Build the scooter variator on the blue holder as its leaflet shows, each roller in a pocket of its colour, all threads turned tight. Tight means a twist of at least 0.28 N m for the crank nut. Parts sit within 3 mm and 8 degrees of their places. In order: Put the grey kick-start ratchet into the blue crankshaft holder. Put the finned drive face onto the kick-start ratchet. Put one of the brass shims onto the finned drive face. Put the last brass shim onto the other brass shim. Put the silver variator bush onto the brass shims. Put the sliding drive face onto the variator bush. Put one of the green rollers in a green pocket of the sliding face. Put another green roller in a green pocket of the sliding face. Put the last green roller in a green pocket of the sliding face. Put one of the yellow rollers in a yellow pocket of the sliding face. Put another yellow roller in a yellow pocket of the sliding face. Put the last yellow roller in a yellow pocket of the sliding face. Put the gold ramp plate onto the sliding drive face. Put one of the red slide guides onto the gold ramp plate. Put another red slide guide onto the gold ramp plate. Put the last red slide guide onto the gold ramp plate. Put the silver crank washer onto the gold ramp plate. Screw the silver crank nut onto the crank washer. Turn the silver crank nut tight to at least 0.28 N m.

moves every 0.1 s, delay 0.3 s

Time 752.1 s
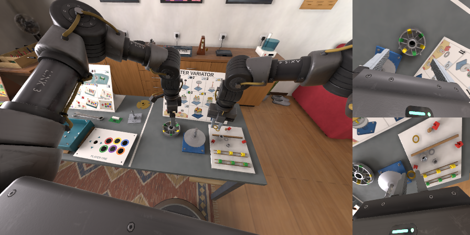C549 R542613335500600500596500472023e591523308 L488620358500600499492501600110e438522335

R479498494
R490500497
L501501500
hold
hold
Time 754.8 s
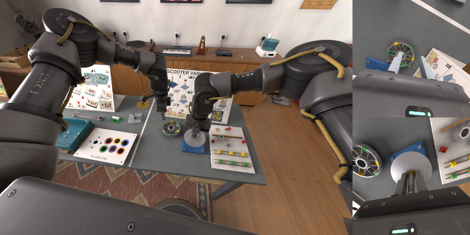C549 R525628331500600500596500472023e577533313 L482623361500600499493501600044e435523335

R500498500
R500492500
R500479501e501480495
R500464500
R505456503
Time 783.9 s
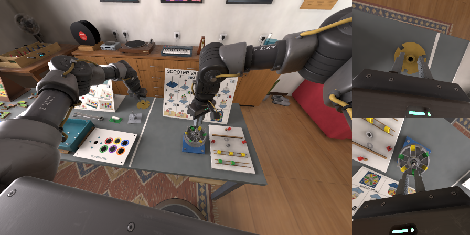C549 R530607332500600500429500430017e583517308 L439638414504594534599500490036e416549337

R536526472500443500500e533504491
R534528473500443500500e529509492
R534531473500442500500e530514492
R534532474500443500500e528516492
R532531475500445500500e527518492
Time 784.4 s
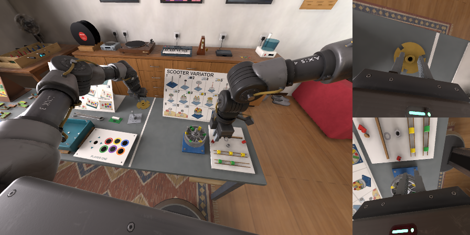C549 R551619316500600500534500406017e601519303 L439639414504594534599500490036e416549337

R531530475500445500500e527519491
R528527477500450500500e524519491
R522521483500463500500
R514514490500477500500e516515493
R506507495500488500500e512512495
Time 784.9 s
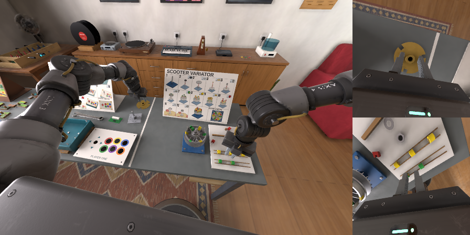C549 R566633305500600500594500466017e616529299 L439638414504594534599500490036e415549337

R502503498e507509497
hold
R500501500500500499500
hold
hold
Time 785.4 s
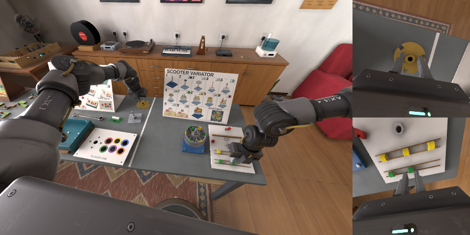C549 R570637302499600500599501487017e621534297 L439638414504594534599500490036e415549337

hold
R500507501500500500504
R500512501
R500515501
R500513501
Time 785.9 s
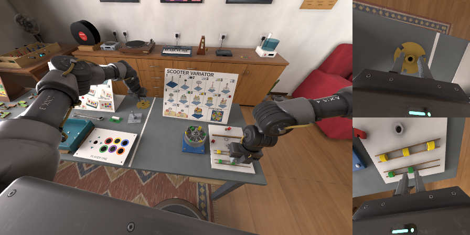C549 R570638302500600500599500488020e620535297 L439638414504594534599500490036e415549337

R500509500
hold
hold
hold
R500501500500499500479
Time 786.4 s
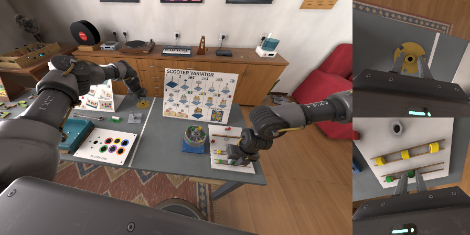C549 R570642302500600500599500488021e620539298 L439638414504594534599500490036e415549337

hold
hold
hold
hold
hold
R499497500
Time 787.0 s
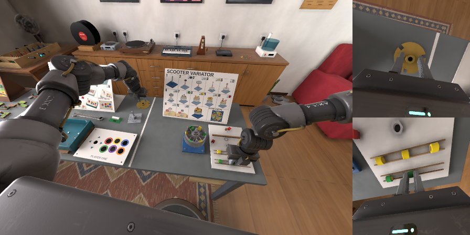C549 R570642302500600500599500488013e620539298 L439638414504594534599500490036e415549337

R497489501
R489479505500503500500
R476470511500508500500
R463464517500511500500
R455463521500513500500e460466513
R451464522500514500500e456468512
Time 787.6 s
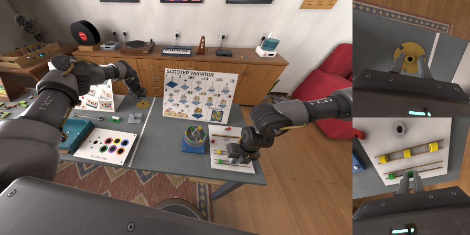C549 R565634304500600500599500483013e616533299 L439638414504594534599500490036e415549337

R450465522500515500500e456472510
R450468522500515501500e456477508
R448473524500515501500e453481507
R448483523500514500500
R452495522500512500500
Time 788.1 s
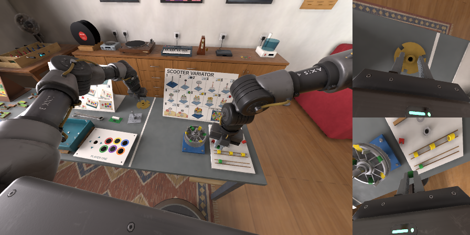C549 R543617314500600500592500461013e594518305 L439638414504594534599500490036e416549337

R464506516501509500500
R483515508
R497515502
R502509500
hold
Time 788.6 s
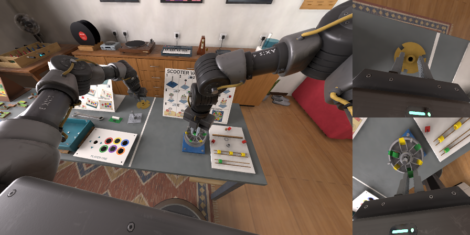C549 R521612324500600500582500443013e575518309 L439638414504594534599500490036e416549337

hold
hold
R500502500
hold
hold
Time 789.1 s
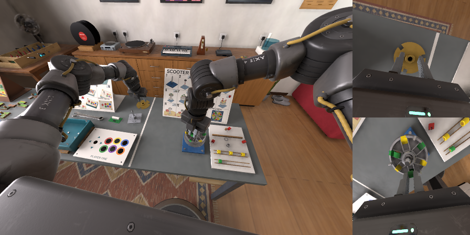C549 R520615324500600500582500443013e574520310 L439638414504594534599500490036e416549337

hold
R501506500
R502512501
R502515501499501500500
R501514501
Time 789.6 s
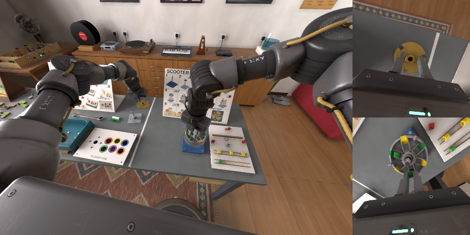C549 R520615324500600501582500443013e574521310 L439638414504594534599500490036e416549337

R501512500
R500510500
R500507499
hold
hold
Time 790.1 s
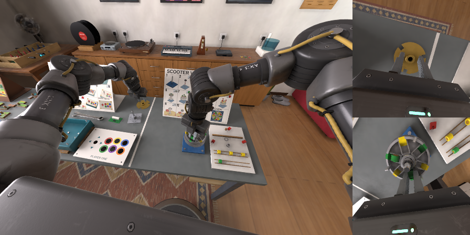C549 R521622325500600500582500442013e574526312 L439638414504594534599500490036e416549337

hold
R500500500500500500510
R500500500500500500504
hold
hold
hold
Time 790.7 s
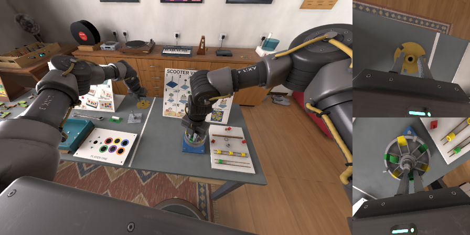C549 R521623324500600500582500442019e574526312 L439638414504594534599500490036e416549337

hold
R500498500
R500492500
R501480500
R502466499e505471490
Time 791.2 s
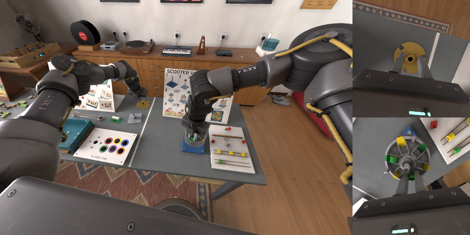C549 R521622324500600500582500442017e574526312 L439638414504594534599500490036e416549337

R512469493500496500500
R530489482500489500500
R543510474500485500500
R546523474500484501500
R542532476499483500500
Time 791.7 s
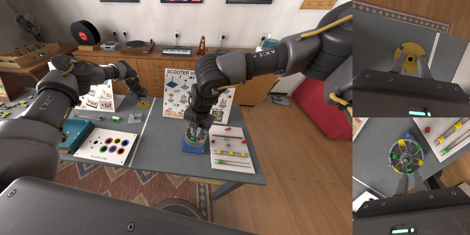C549 R527611321500600500585500448017e582516308 L439639414504594534599500490036e416549337

R537538478499483500500e530521497
R533541479500484499500
R529539482500486500500
R523532486500489500500
R517522490500492500500
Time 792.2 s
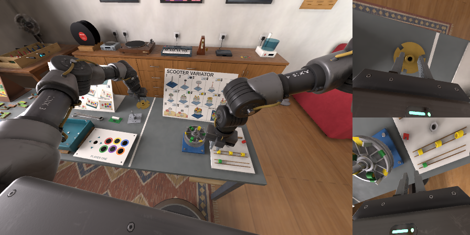C549 R548627309500600500597500475017e600526306 L439638414504594534599500490036e416549337

R509512495500495500500
R503505498
R500502500
hold
hold
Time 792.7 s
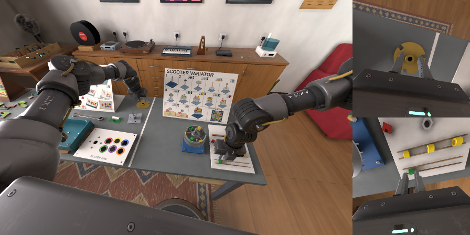C549 R555636305499600500599501488017e607534305 L439638414504594534599500490036e415549337

hold
R500507500500500499504
R499512500501500499500
R499515500
R499514500
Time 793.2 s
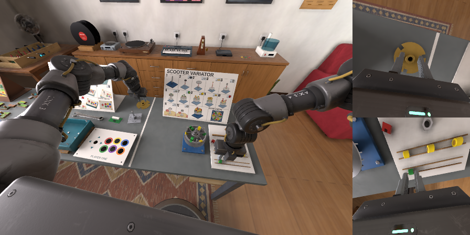C549 R555637305500600500599500488017e606535305 L439638414504594534599500490036e415549337

R500509500
hold
hold
hold
R500501500500500500479
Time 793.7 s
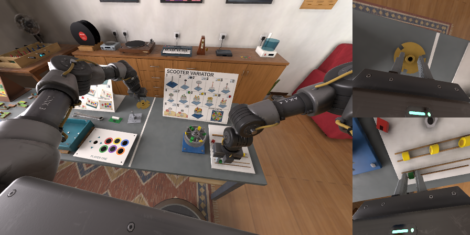C549 R555642305500600500599500488021e605539307 L439638414504594534599500490036e415549337

hold
hold
hold
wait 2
R500497500
R499491501
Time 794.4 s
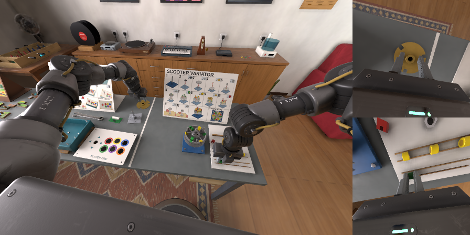C549 R555642305500600500599500488013e605539306 L439638414504594534599500490036e415549337

R496482505500508500500
R491473510500521500500
R486466516500533500500e488469498
R481462522499543500500e485467498
R479462525499549500500e483470498
R478463526500550500500e483474498
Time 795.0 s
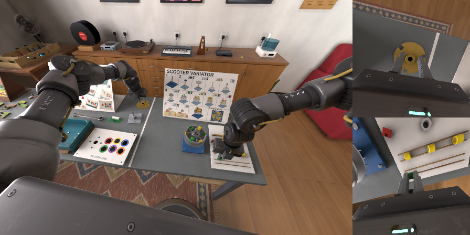C549 R553633308500600501595500469013e603530306 L439638414504594534599500490036e415549337

R476466528500551500500e480480500
R474473531500551500500e476488504
R475485530500545500500e474496507
R478499526500535500500e477504508
R485509518500523500500
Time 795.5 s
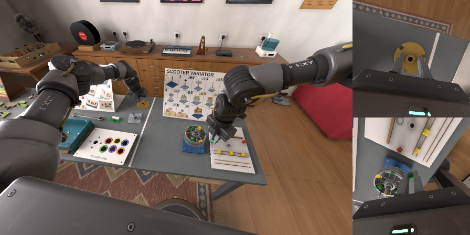C549 R541613321500600500535500406013e593519306 L439638414504594534599500490036e415549337

R494514508501511500500
R500512502
R501508499
hold
hold
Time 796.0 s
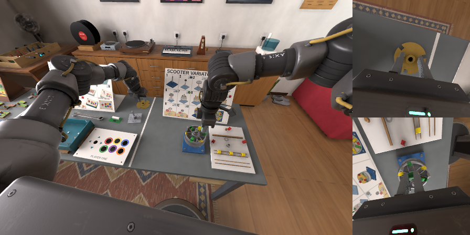C549 R533614331500600500490500401013e586523309 L439638414504594534599500490036e416549337

hold
hold
hold
hold
hold
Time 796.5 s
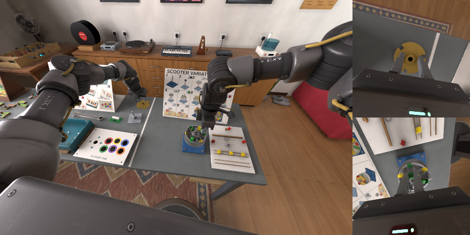C549 R533615331500600500490500400013e586523309 L439638414504594534599500490036e415549337

R500506500500498500500
R501512499500496500500
R501515499500495500500
R501514500
R500512500
R500511500500499501500
hold
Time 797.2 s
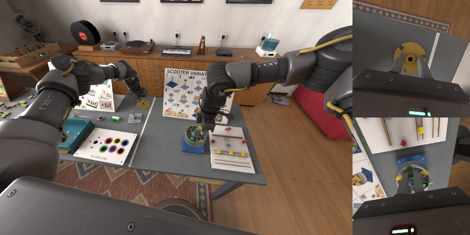C549 R534620330500600500496500400013e586526310 L439638414504594534599500490036e415549337

R500503500500500500500
hold
hold
R500501500500500500510
R500501500500500500504
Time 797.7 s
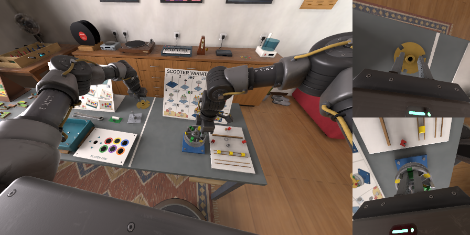C549 R534623331500600500496500400013e586528311 L439638414504594534599500490036e415549337

hold
hold
R500500499
R500493500
R502484500500499500500
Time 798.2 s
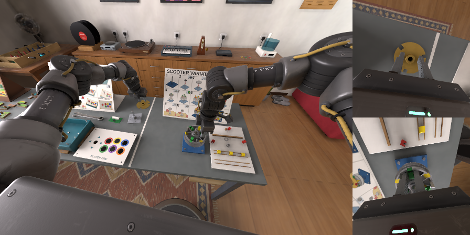C549 R534623331500600500496500400017e586528311 L439638414504594534599500490036e415549337

R509474497500493500500
R519472493500485500500e519472486
R535491488500473500500
R549514483499461500500
R555529480499456500500
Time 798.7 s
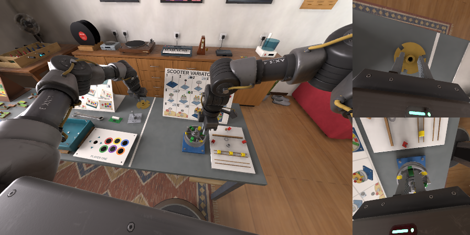C549 R538613329500600500507500400017e590521307 L439638414504594534599500490036e416549337

R555531481500455500500
R554531481500455500500e543512481
R553530481500455500500e542512478
R550528482500457500500
R546526484500461500500e540523476
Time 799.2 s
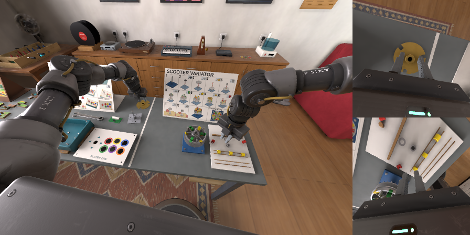C549 R564625320500600500574500432017e613525299 L439638414504594534599500490036e415549337

R535520488500471500500e533521479
R522514492500481500500
R510507496500491500500
R502502499500497499500
hold
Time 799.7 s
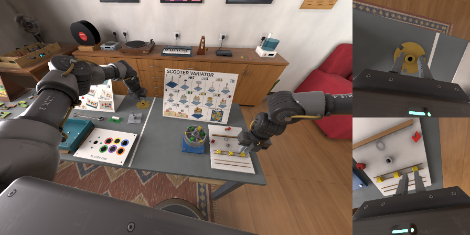C549 R585637313499600499599501487017e630535289 L439638414504594534599500490036e415549337

R500501501
hold
hold
hold
hold
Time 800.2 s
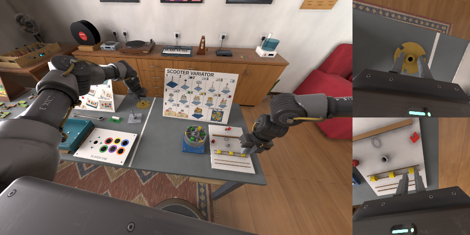C549 R586637313500600499599500488017e631535288 L439638414504594534599500490036e415549337

R500506499501500500504
R500511499
R501514499
R500513500e503512500
R500509500
hold
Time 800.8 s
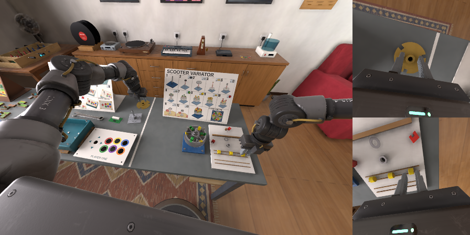C549 R586640313500600500599500488021e631538289 L439638414504594534599500490036e415549337

R500501500
hold
R500501500500500500479
R500501500
hold
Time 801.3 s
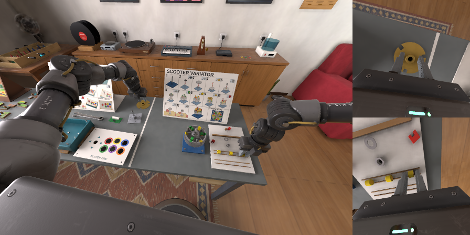C549 R586642312500600500599500488021e632540289 L439638414504594534599500490036e415549337

hold
R500499500
R499493500
R495486502500502500500
R482477505500510500500
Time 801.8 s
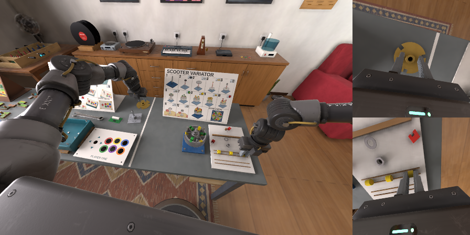C549 R586642312500600500599500488013e632540289 L439638414504594534599500490036e415549337

R468471509500520500500
R456468512500528500500
R450469514499531500500e460475524
R448470515499533500500e457475523
R449471514500533500500e456478520
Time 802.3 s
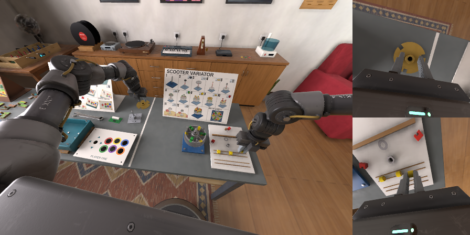C549 R577631315500600501595500469013e624532294 L439638414504594534599500490036e415549337

R448471514500533500500
R448471514500533501500
R447473515500533501500
R447477515500533500500e450480509
R444483516500533500500e442481508
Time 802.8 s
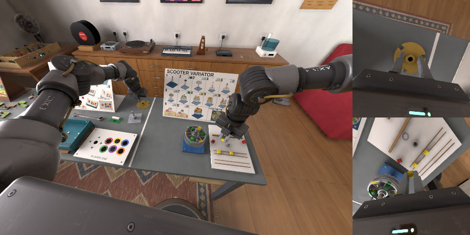C549 R550615322500600500562500421013e601522304 L439638414504594534599500490036e415549337

R445492515500531500500e446492508
R455507512500526501500e458509510
R472522507500518501500e473517509
R488525504500509501500e487518507
R497520501501503500500
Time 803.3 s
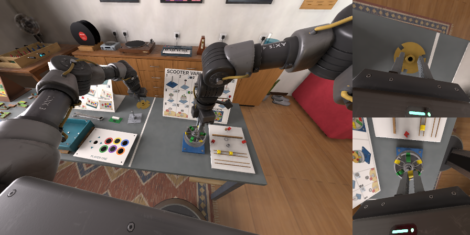C549 R522606330500600500508500400013e575518309 L439638414504594534599500490036e416549337

R500512500
hold
R500502500
hold
hold
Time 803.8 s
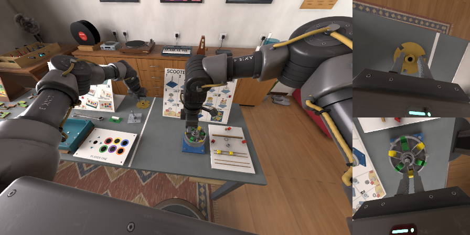C549 R517615331500600500496500400013e570524311 L439638414504594534599500490036e415549337

hold
hold
R501506500
R501512500
R501515500
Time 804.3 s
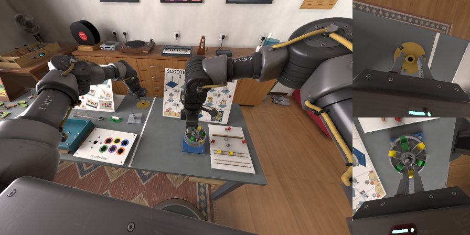C549 R517615331500600500496500400013e571524311 L439638414504594534599500490036e415549337

R501515501
R500513501
R500511499
hold
hold
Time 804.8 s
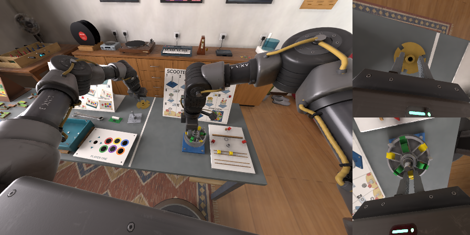C549 R517622331500600500496500400013e570528313 L439638414504594534599500490036e415549337

hold
R500501500499500500500
R500501500499500500510
R500501500500500500504
R500501500
hold
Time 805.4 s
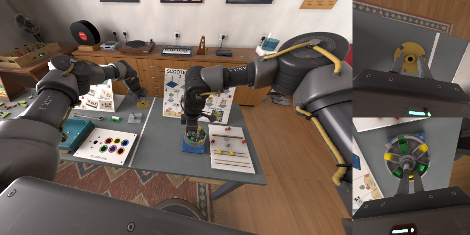C549 R517623331500600499496499400013e570529313 L439638414504594534599500490036e416549337

R500500500
R500494500
R501485500
R504471499
R509463496500497500500e512469490
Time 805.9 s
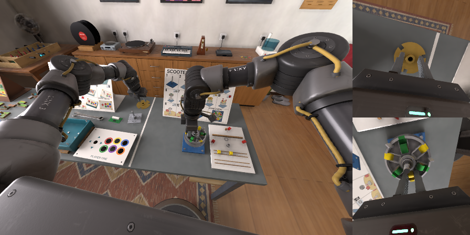C549 R517622331500600500496500400017e570529313 L439638414504594534599500490036e415549337

R527471491500482500500e528470487
R545489485500467500500e545479486
R555506483499460500500
R555517483499460500500
R551527484500461500500
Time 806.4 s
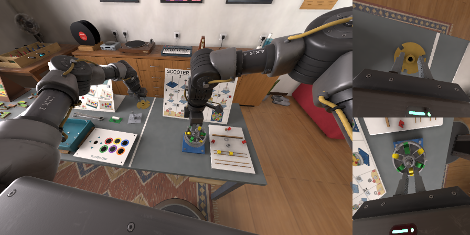C549 R525608329500600500513500401017e582517308 L439638414504594534599500490036e416549337

R547533484500461500500
R545536485500461500500
R544537486500462500500e533519490
R542537486500463500500e531518489
R537533487500467500500
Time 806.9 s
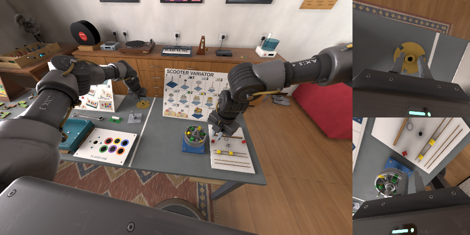C549 R552620320500600500575500434017e605523303 L439638414504594534599500490036e416549337

R526524490500476500500
R516515495500485500500
R508507498500493500500
R503503500
R500501500
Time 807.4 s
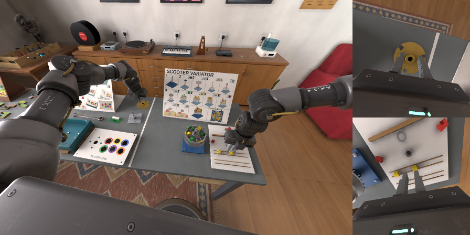C549 R570636315499600500599501484017e618532298 L439638414504594534599500490036e415549337

hold
hold
hold
R500506500500499499504
R499511501
R499514501501499499500
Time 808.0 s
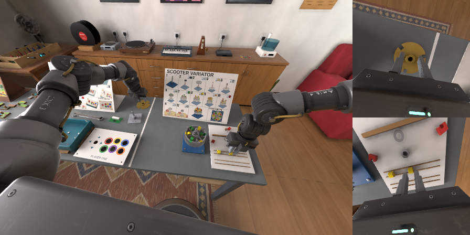C549 R571637314499600500599501487017e619533298 L439638414504594534599500490036e415549337

R500513500
R500509499500500500500e503509500
hold
hold
hold
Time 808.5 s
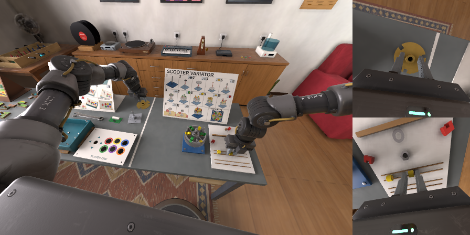C549 R571642314500600500599500489021e618537299 L439638414504594534599500490036e416549337

hold
hold
R500501500500500500479
hold
hold
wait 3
